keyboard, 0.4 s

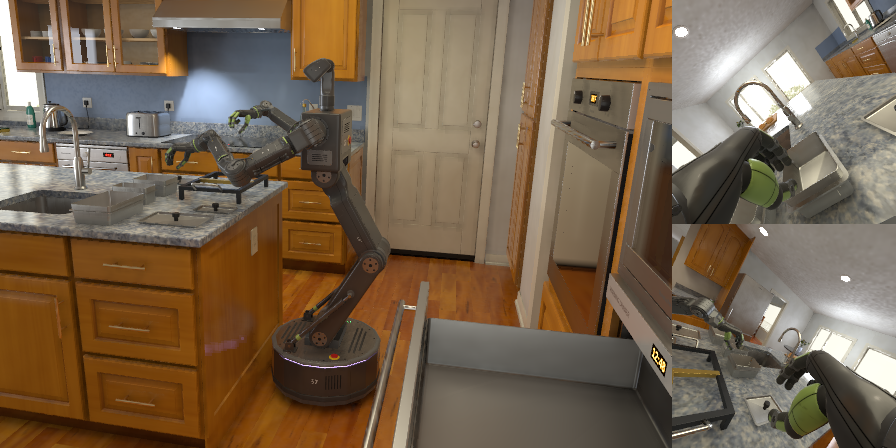R -498 313 2888, -35 80 -49, -68 -58 -45, 35, tips 15 22 125, 24 71 126, 6 72 125, -10 40 66, -22 39 60. L -702 432 2477, -47 88 10, 86 47 -17, 19, tips 15 -30 124, 21 -64 126, 4 -63 125, -13 -64 122, -28 -66 109. Base. Camera 1487, 1 27 96, 100 -2 0

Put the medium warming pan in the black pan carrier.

R> a4 f2 w1 L> a3 f2 w1 B 16 -2 0.1
